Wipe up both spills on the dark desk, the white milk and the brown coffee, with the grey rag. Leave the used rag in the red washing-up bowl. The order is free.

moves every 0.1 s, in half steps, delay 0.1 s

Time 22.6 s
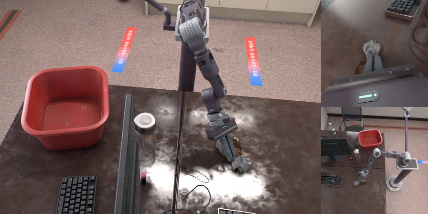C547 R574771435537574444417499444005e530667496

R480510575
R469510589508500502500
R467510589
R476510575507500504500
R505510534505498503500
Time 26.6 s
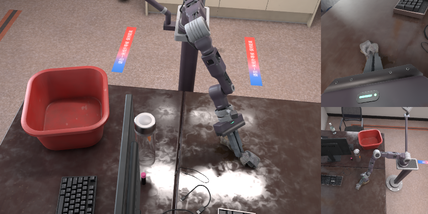C547 R581770439538575445417500444005e534666496

R443506561503502504500
R435506577504500504500
R436506580505500503500
R445506564505500503500
R479506516e481498506
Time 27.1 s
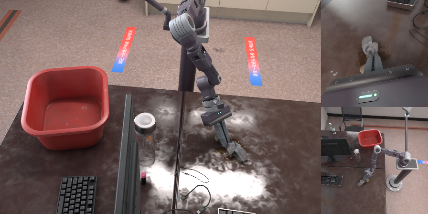C547 R567771455536576445417500444005e518664499

R513506464502500501500
R537504427498500499500
R548504412496500498500
R551504411496500498500
R541504427496500498500
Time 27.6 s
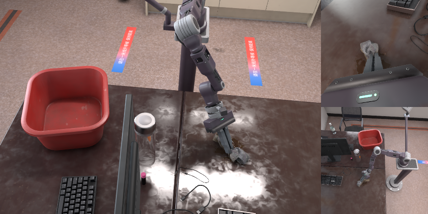C547 R574771440537575446417500444005e529665496

R506504474
R471504526500502500500
R444506562504502502500
R436506578505500503500
R436506580507500504500
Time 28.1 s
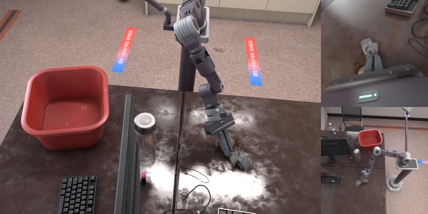C547 R568771445537575445417500445005e521665498

R444506566
R479506516
R516506463500500500500
R539504426
R547504411496500498500
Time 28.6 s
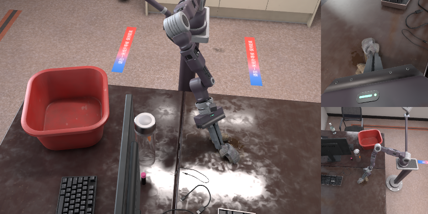C547 R565771446536576446417500444005e520664498

R549504411495500497500
R539504426
R508504475
R471504526499500502500
R444506562503500504500
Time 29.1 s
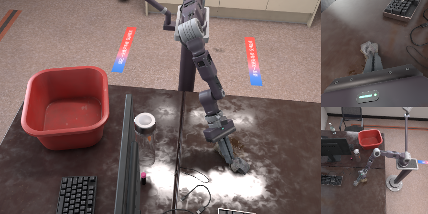C547 R569771435537574444417500444005e526667496

R436506578505500503500e422484521
R437506580507500504500e423486524
R446506567e438490521
R479506516e486496506
R513506464503500499500
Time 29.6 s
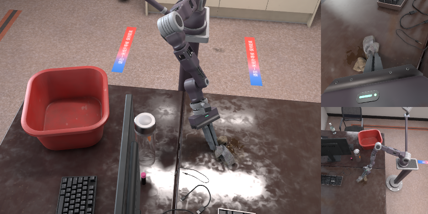C547 R557771449536576446417500444005e511664501

R538504425498500499500
R549504411496500498500
R549504411495500497500
R541504427
R510504476
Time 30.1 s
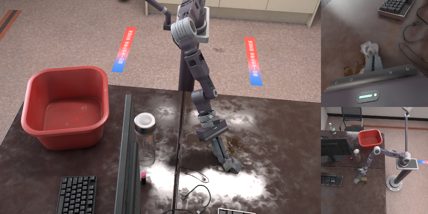C547 R566771430538575445417500444005e525668496

R476506530499502502500
R453506568504502502500
R445506582505500503500
R444506584507498504500
R451506576507498504500
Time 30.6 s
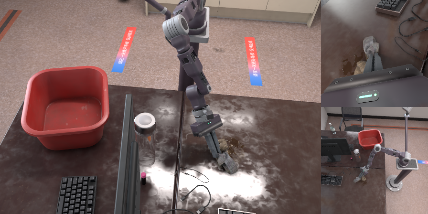C547 R557771443536575445417499444005e512665500

R469506549
R488506523
hold
hold
R498480517
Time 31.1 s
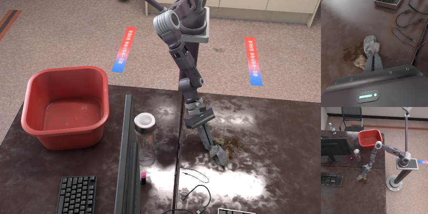C547 R553771449536576446417500444005e508664502

R497450528
R497416537
R501404543
R510418552
R521448553
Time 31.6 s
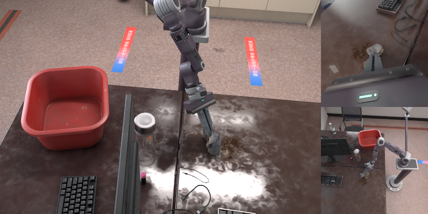C547 R553753458535577447417500444005e508646509

R537500525e513504493
R549546487
R553568453
R552566437
R547560429
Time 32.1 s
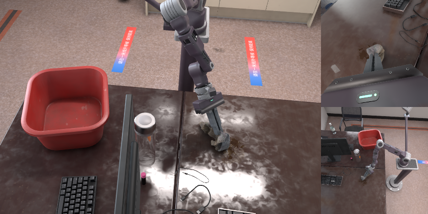C547 R564762454536577448417500444005e516655502

R545552428
R544540426498502499500
R544526426496502498500
R540514433493502496500
R532512449493500496500
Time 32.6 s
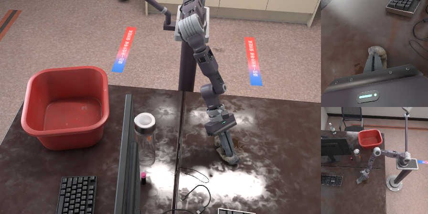C547 R574770437536576446417500444005e531665496

R510512494496500498500
R486512538500500500500
R468512573504500502500
R458512589507500504500
R458514589509500504500e444490514
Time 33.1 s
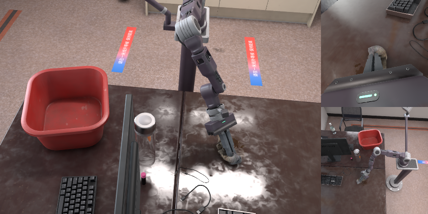C547 R571770444536574444417499445005e523665497

R467512575e454496511
R496512531
R529512483504498500500
R555512449501498498500
R565512432497500496500
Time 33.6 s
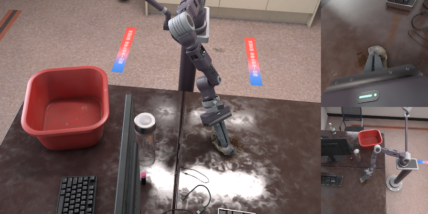C547 R572770448536576446417500444005e524664497

R564512431
R556510443496500498500
R526512488498500499500
R493512537502500501500
R470512572
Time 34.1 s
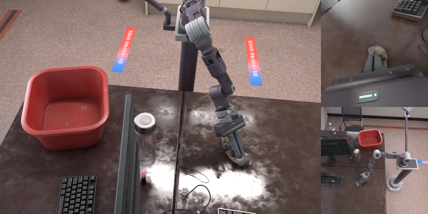C547 R580770440537574444417499444005e533666496

R458512589508500502500
R458512589
R466512577509500504500e460498509
R496512530505500503500e496502500
R529512483e536506491
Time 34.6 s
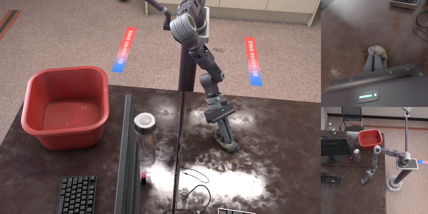C547 R573770456536576445417499445005e522664498

R552512450501500498500e563510487
R565512432497500496500e572520487
R564510431e571524488
R557510444496500498500e560524492
R526510488498500499500
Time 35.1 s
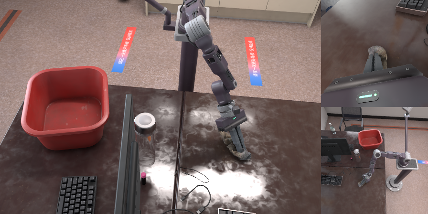C547 R586770442537575445417500445005e537666496

R493512537502500501500
R469512572
R459512587508498502500
R458512589
R467512575507500504500
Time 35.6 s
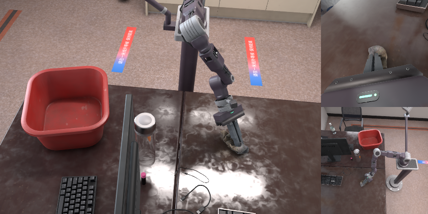C547 R580770456537575445417500444005e528665497

R496512531
R529512483504500502500
R552512450503500499500
R564510431499500497500
R564510431497500496500
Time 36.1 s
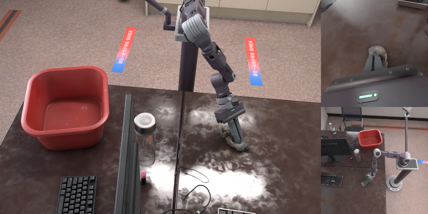C547 R586770452536576446417500445005e536664496

R556510443
R527510487e515518496
R494510535500500500500
R470512572504500502500
R457510586
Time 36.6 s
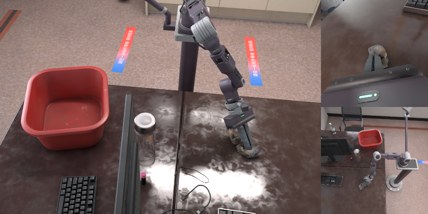C547 R590770452537574444417499445005e537666495

R457510586507500504500
R466508572
R495506529
R526506479
R547506441501498498500
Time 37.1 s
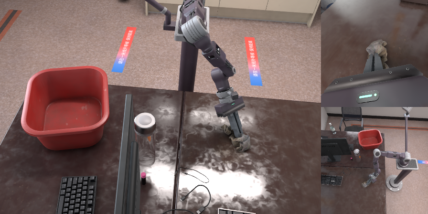C547 R586771463535576446417500445005e534665496

R555506422497500496500
R552504423495500497500e548518497
R547504434
R530504457496500498500
R514504480
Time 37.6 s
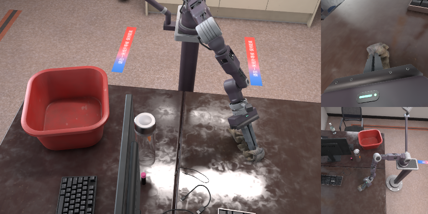C547 R597771447537574444417500444005e545667496

R503504495
hold
hold
hold
hold
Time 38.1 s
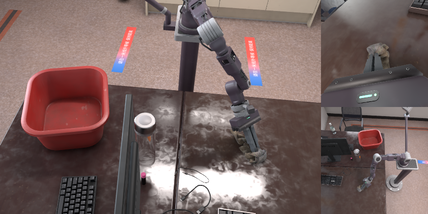C547 R598771446537574444417500444005e545667495

hold
hold
hold
hold
hold
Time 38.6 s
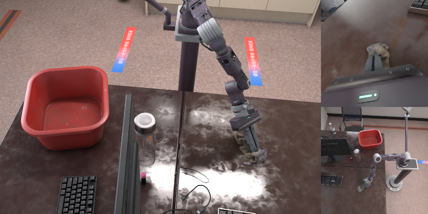C547 R598771446537574444417500444005e545667495

hold
hold
hold
hold
hold
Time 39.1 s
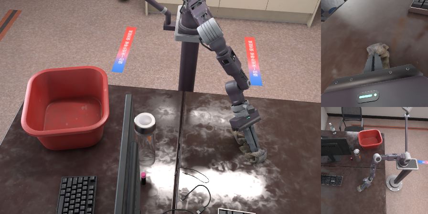C547 R598771446537574444417500444005e545667495

hold
hold
hold
hold
hold
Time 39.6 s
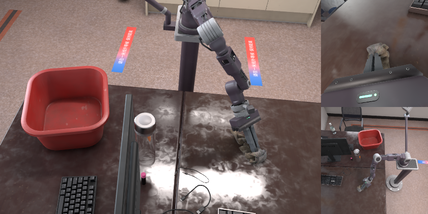C547 R598771446537574444417500444005e545667495

hold
hold
hold
hold
hold
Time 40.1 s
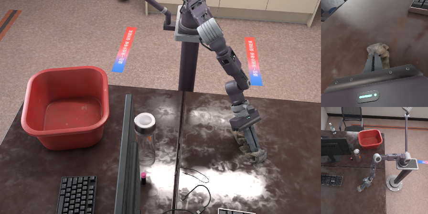C547 R598771446537574444417500444005e545667495

hold
hold
hold
hold
hold
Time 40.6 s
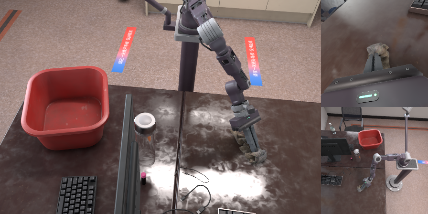C547 R598771446537574444417500444005e545667495

hold
hold
hold
hold
hold
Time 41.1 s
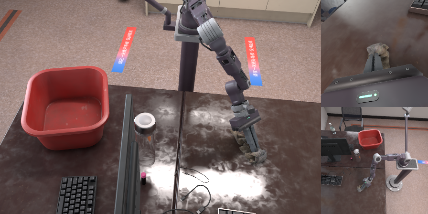C547 R598771446537574444417500444005e545667495

hold
hold
hold
hold
hold
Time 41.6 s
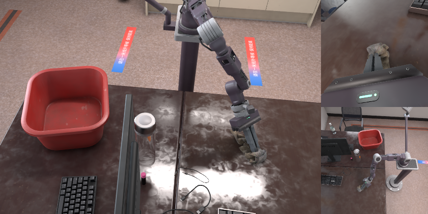C547 R598771446537574444417500444005e545667495

hold
hold
hold
R487482503500502500500
R473456509502504501500
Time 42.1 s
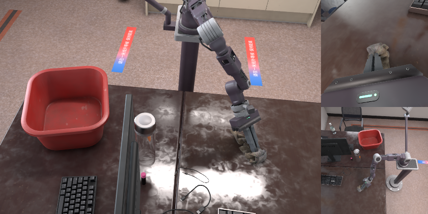C547 R597770446537574444417500444005e545667495

R459428515502506501500
R447412521502510501500
R436408526500512500500
R427412530502514501500e450410542
R420420534502516501500
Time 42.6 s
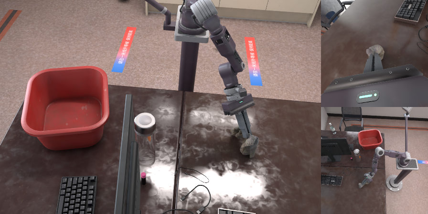C547 R583750452532575442413500451005e535645503

R415428536502518501500
R410432537502520501500
R407434538504520502500
R407436538504520502500
R406438540504522502500
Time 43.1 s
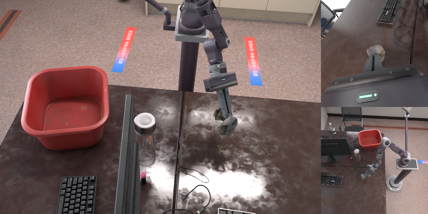C547 R562733461523576439406500466005e525626517

R404438539504522502500
R404438539504522502500
R402440536504522502500
R400442535502524501500
R394446532502524501500
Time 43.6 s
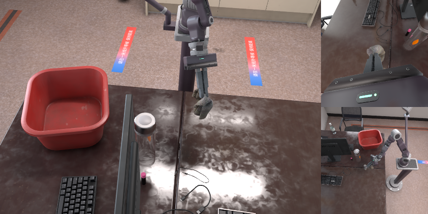C547 R538718471511578438401501483005e521611538

R394448529502526501500
R392454524501526503500
R394458519501526503500
R410468515499522502500
R432476511500516500500
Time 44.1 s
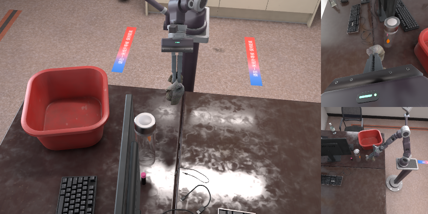C547 R513707476498578438400500503005e523604553

R463488506500510500500
hold
R497500501
hold
hold
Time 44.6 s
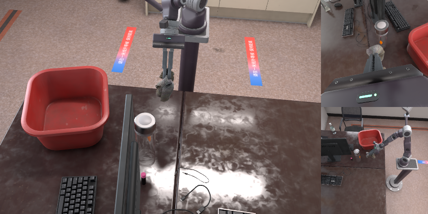C547 R508705477496578438400500507005e523604554

hold
hold
hold
hold
hold
